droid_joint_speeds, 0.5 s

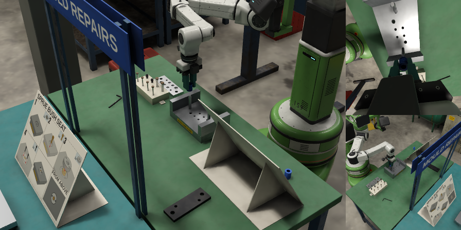R joints 52 93 -85 135 96 -91 -10, 729 41 1016, 0 0 -100, 100 4 0, 23. Torso joints 405. Base. Camera 1597 1391 2103, -40 -68 -61, -85 52 -3

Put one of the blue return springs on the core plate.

[-0.01, -0.03, -0.05, 0.00, -0.05, 0.01, 0.01, 1.00, 0.000, 0.000, 0.000, 0.000]
